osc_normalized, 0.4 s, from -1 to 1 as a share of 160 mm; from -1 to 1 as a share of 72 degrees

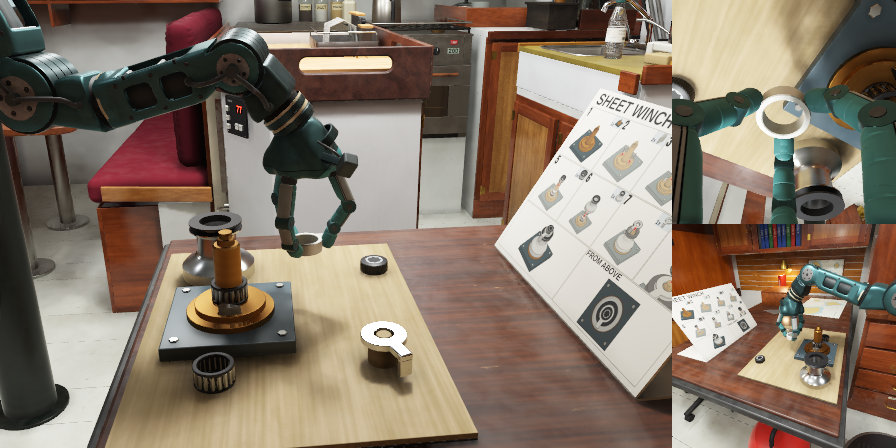R 545 -13 106, 1 0 -100, -98 -20 -1, 39, tips 0 -28 152, 24 14 152, -24 14 152. Base. Camera 630 -761 417, -5 93 -36, 100 6 -1

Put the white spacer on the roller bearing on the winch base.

[-0.356, -0.231, 0.334, 0.002, -0.002, 0.026, 0.68, 0.000, 0.000, 0.000, 0.000, 0.000, 0.000, 0.000, 0.000, 0.000, 0.000, 0.000, 0.000]
